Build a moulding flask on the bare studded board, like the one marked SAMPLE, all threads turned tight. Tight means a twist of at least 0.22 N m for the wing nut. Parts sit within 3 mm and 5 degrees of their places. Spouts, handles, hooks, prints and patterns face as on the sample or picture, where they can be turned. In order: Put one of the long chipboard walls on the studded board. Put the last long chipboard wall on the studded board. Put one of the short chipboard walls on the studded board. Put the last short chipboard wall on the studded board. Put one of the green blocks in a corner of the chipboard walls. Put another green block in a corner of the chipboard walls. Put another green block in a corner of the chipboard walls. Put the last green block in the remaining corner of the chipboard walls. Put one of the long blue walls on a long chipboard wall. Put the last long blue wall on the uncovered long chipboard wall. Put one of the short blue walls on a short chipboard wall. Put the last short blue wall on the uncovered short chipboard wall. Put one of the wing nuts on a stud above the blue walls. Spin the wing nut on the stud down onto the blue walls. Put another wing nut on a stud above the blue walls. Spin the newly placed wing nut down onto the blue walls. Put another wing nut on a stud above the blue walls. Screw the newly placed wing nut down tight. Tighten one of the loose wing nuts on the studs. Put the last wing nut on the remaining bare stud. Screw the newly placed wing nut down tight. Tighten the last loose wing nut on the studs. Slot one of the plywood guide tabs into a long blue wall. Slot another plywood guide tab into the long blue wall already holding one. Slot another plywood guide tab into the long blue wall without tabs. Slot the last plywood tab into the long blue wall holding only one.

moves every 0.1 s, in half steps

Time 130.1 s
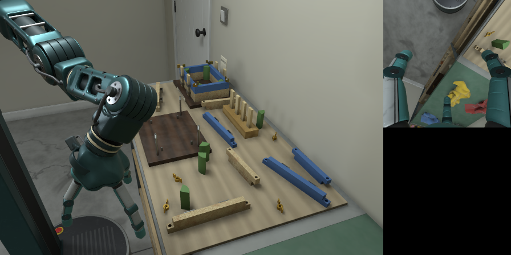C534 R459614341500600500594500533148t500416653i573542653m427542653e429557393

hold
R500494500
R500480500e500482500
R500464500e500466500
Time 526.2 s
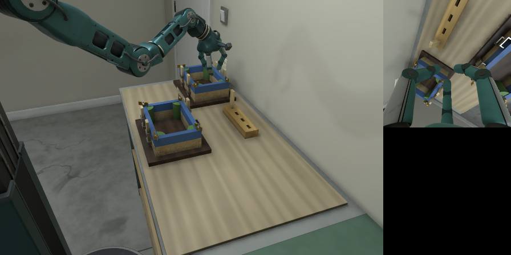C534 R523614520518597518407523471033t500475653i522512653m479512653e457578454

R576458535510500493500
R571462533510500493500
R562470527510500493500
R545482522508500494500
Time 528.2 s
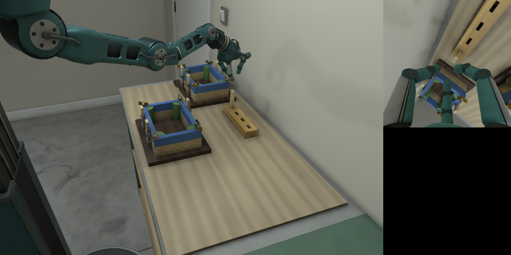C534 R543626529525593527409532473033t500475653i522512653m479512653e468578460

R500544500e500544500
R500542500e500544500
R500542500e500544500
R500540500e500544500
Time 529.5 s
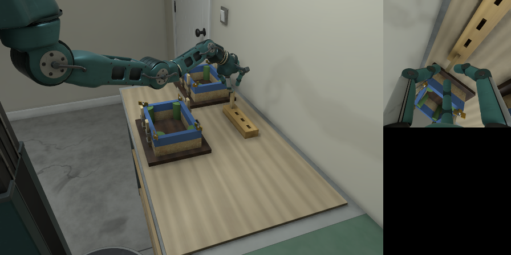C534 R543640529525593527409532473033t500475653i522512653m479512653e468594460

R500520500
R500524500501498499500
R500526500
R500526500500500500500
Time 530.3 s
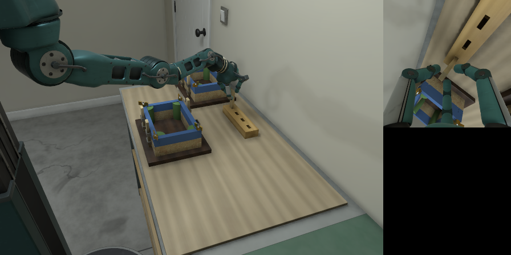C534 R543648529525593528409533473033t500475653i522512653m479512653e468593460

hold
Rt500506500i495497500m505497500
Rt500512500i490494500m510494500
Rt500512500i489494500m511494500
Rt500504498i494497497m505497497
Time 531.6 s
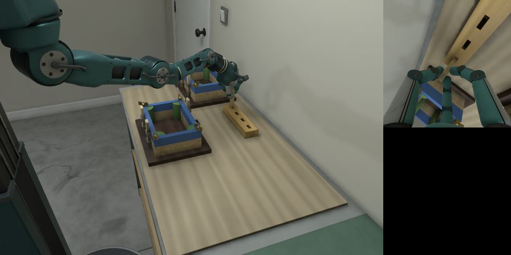C534 R543648529525593528409532473013t500484652i513508652m488507651e468593460

R500488500i495495497m502497499e499490499
R500474500i495495497m502497499e500474500
R500460500i495494497m502497499e500464500
R499450499i495494497m502497498e499464499
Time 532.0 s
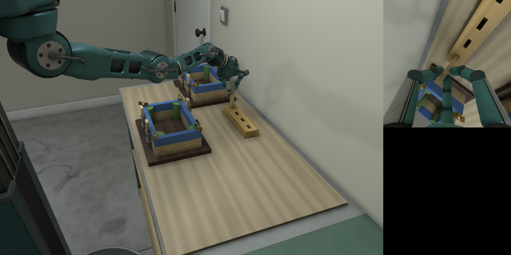C534 R543641529525593528409533473013t500484652i513507652m488507651e468588460

R500448500i495494497m502497498e499462499
R500456500i497495498m502496499e500462500
R500462500i497495498m502496499e500462500
R500464500i497495498m502496499e500462500
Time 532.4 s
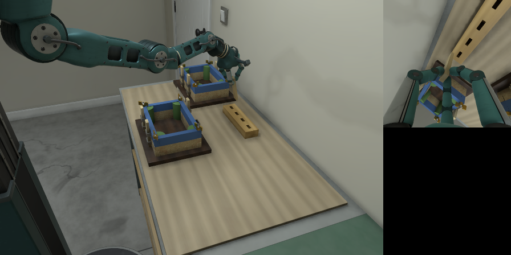C534 R543631529525593528409533473012t500484652i512507651m488507651e468580460

R500462500t500508496i497494497m502496498e500462500
R501460499i497494497m501496498e500462500
R500462497i497494497m501496498e500462500
R499462499i497494497m501496498e500460500
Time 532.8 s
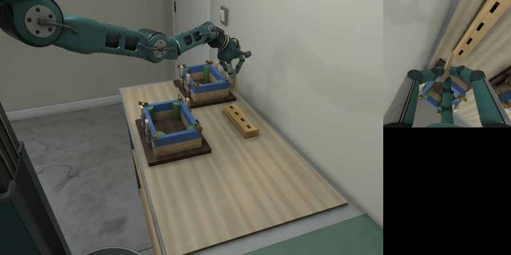C534 R543623529525593528409533473012t500485652i512507651m488507651e468571460

R500460500i497494498m501496499e500458500
R500458500t500508496i497494498m501496499e500458500
R500462500i497494498m501496499e500456500
R500472500t500509496i497494498m501495499e501456501
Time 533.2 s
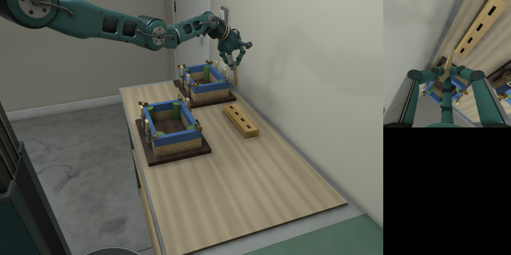C534 R543615529525593528409533473012t500485651i512507651m488507651e468562460

R500486500i497493497m502495498e501472501
Ri497493497m502495498
Ri497493497m502495498
Ri497493497m502495498
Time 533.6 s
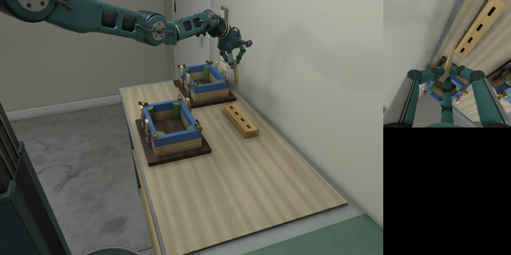C534 R543614529525593528409533473012t500485652i512507651m488507651e468558460

R500498500i497493497m501495498
Ri497493497m501495498
R491498489499500501500i497493497m501495499
R478494471497500506500i497493497m501494499
R463496452496500507500i497493498m501494499
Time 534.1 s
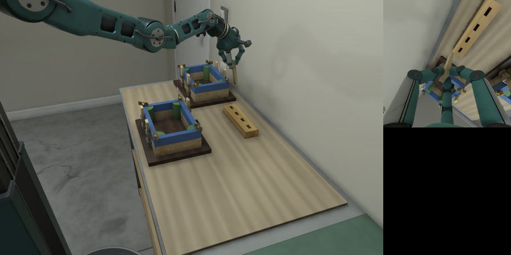C534 R541613526523593527409531473012t500485652i512507651m488507651e466565457

R451500435496500507500t500510495i496493497m502494498
R440506426496500507500t500511495i495491496m503493497
R437508420496498510500i495491496m503493497
R436510416495498509500t500510495i495491496m503493497
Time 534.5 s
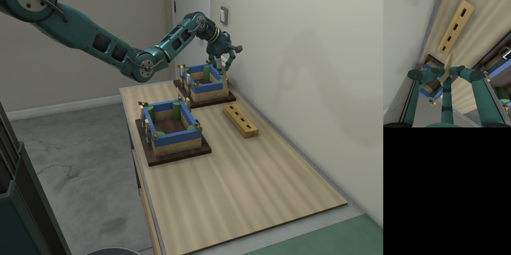C534 R530614513519595525408526472011t500485651i512507651m489507651e458584446

R434512415495500509500i495491496m503493498
R433516416495500509500i495491496m502493498
R434516418495500509500i496491496m502493497
R437516420493500510500i496491496m502493497
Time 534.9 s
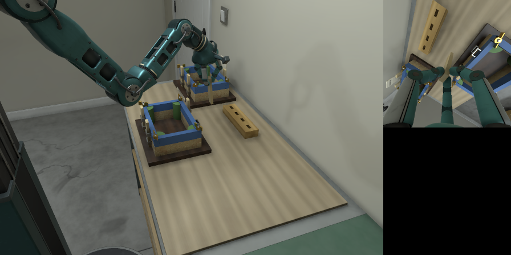C534 R513617493513597522406519470011t500485651i512507651m489507651e448596434

R443518426495500512500i496491496m502493497
R455522440495500509500i496491496m502493498
R473526464496500507500i496491496m502493498
R488522484i496491496m502493498
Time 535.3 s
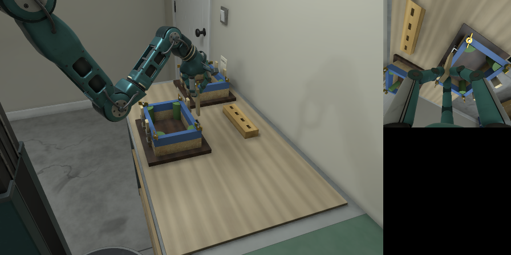C534 R503622480506598519405512470011t500485651i512507651m489507651e441602426

Ri496491496m502493497
Ri496491496m502493497
Ri496491496m502493497
Ri496491496m502493498
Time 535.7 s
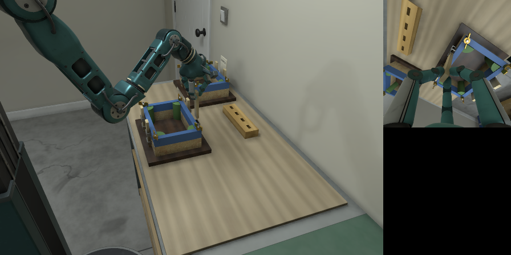C534 R502623479506598518405511470011t500485651i512507651m489507651e441603425

R501502499499500501500i496491496m502493498
R501506499496498502500i496491496m502493498
R503510500496498502500i496491496m502493498
R501514501i496491496m502493498
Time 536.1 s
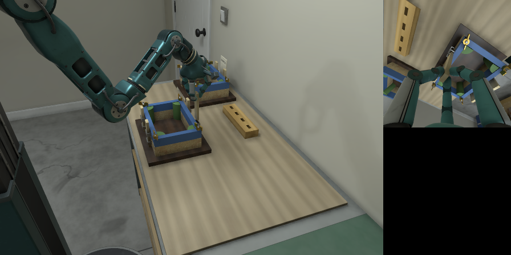C534 R503625479504599516406509469011t500485651i512507651m488507651e441602425

R500516500i496491496m502493497
R499518499i496491496m502493497
R499520499i496491496m502493498
R500524500i496491496m502493498
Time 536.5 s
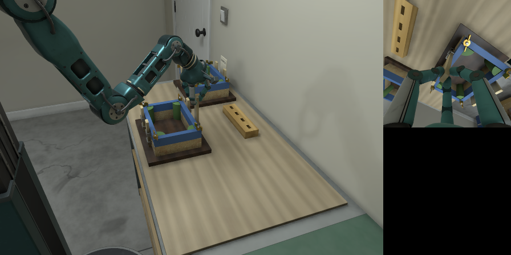C534 R502629479504599516406509469011t500485651i512507651m489507651e440603424

R500528500i496491496m502493498
R500528500i496491496m502493498
R500524500i496491496m502493498
R500518500i496491496m502493498
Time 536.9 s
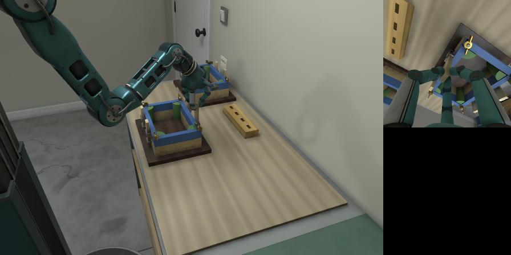C534 R502634479504599516405509469011t500485651i512507651m489507651e438604423

R500510500i496491496m502493497
Ri496491496m502493497
Ri496491496m502493498
Ri496491496m502493498
Ri496491496m502493498
R500502500i496491496m502493498
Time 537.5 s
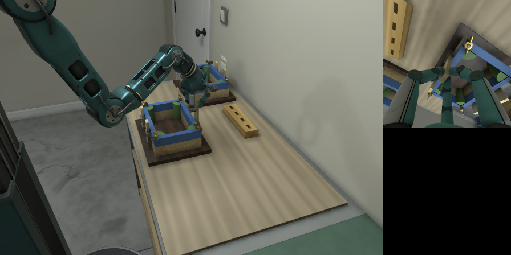C534 R502636479504599516405509469011t500485651i512507651m489507651e438604422

R500504500i496491496m502493498
R500508500i496491497m502493498
R500514500i496491497m502493498
R500518500i496491496m502493497
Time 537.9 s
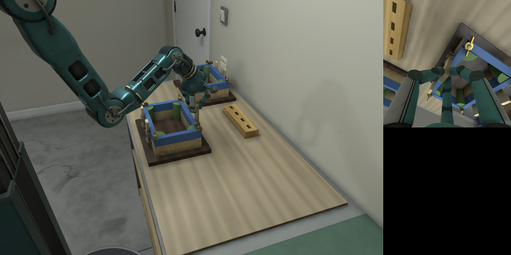C534 R502638479504599516406509469011t500485651i512507651m489507651e437605422

R500524500i496491496m502493497
R500526500i496491496m502493498
R500526500i496491496m502493498
R499522499i496491496m502493498
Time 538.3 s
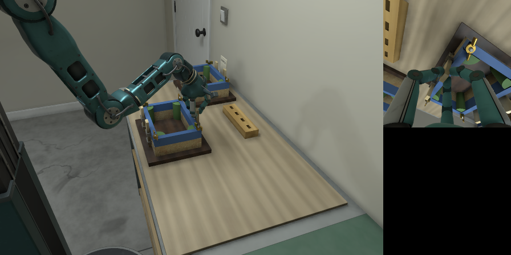C534 R502643479504599516405509469011t500485651i512507651m489507651e436605421

R500514500501500499500i496491496m502493498
R500508500t500506497i498495498m501496499
Rt500501500i500499500m500499500
Rt500499500i501500500m499500500
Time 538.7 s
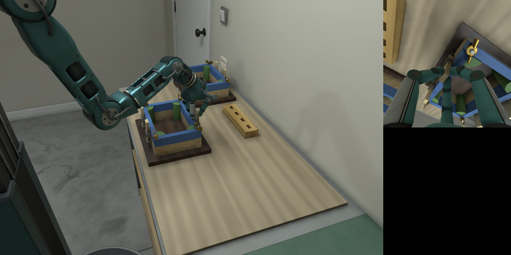C534 R502645479505598517406510469013t500484652i512507651m488507651e436605420

Rt500499500i502501500m498501500
Rt500499499i502501500m498501500
Rt500498499i503502500m497502500
Rt500495500i505503501m494503501
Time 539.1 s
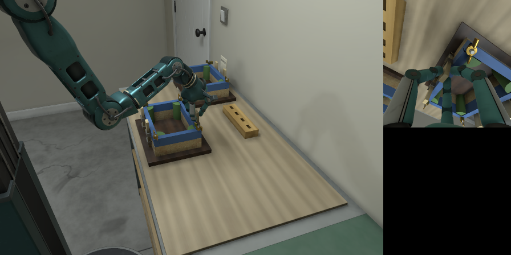C534 R502645479505598517406510469018t500481651i515509651m486508651e436605420

Ri505503501
Rt500497501m496502501
Rm498501501
Ri501501500m498501500
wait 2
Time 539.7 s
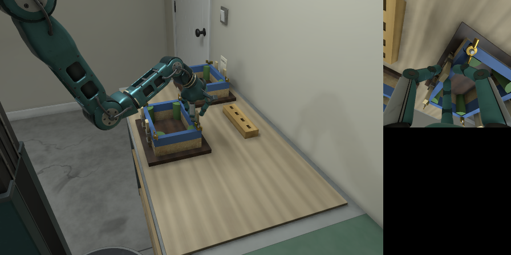C534 R502645479505598517406510469029t500477652i519511652m480511652e436605420

R500486500
R500470500t500497500i503502500m497502500
R499462499t500491500i508505500m493504500
R497460497t500486500i512507500m488507500
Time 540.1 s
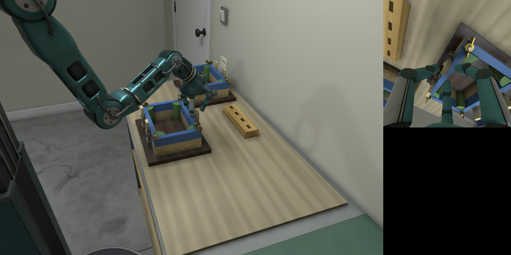C534 R502640479505598517406510469036t500473652i522513652m477513652e436605421

R490454491t500488500i511506500m489506500
R481446482
R472436474
R468430470
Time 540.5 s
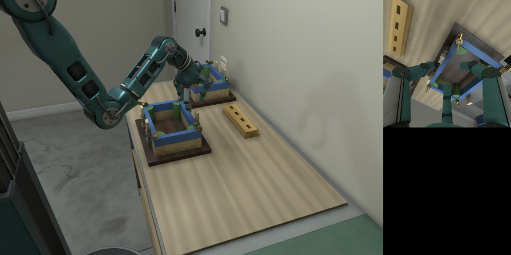C534 R498628476505598517406511469059t500462652i533519652m467519652e436605421

R469438472
R474448476
R479464481
R485478486
